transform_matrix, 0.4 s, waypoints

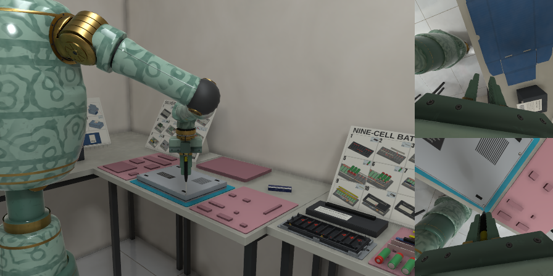R 390 -318 119, 1 1 -100, 44 -90 0, 12. L 264 386 199, 1 0 -100, 76 64 1, 22. Base. Camera -633 -884 506, 88 42 -22, 43 -90 1
right matrix: 0.897 0.441 0.014 0.390 0.441 -0.898 0.005 -0.318 0.015 0.002 -1.000 0.119; gripper: 0.012
left matrix: -0.645 0.764 0.007 0.264 0.764 0.645 0.001 0.386 -0.004 0.006 -1.000 0.199; gripper: 0.022
base: 0.000 0.000 0.000

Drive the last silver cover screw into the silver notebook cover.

right matrix: 0.991 0.133 0.015 0.390 0.133 -0.991 -0.001 -0.317 0.014 0.003 -1.000 0.118; gripper: 0.000
left matrix: -0.645 0.764 0.007 0.265 0.764 0.645 0.001 0.386 -0.004 0.006 -1.000 0.199
